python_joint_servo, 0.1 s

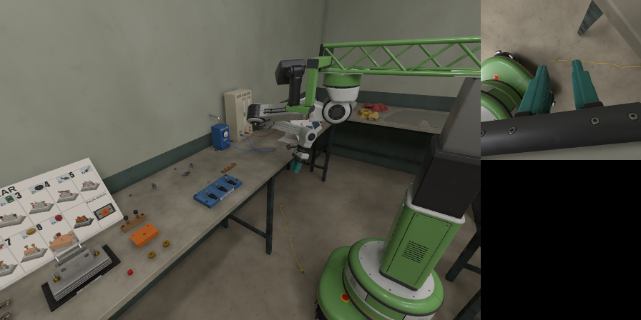R joints -17 85 130 135 -58 -85 -1, 521 -73 832, 16 27 -95, 82 -57 -3, 30. Torso joints 445. Base. Camera 107 958 1504, 55 -68 -48, -79 -61 -5
arm.servo_j([-0.301, 1.487, 2.271, 2.360, -1.013, -1.488, -0.020])
arm.gripper.move(0.030)
torso.move(0.445)
base.move(0.000, 0.000, 0.000)

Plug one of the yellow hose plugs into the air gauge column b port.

arm.servo_j([-0.358, 1.369, 2.352, 2.322, -0.921, -1.487, -0.151])
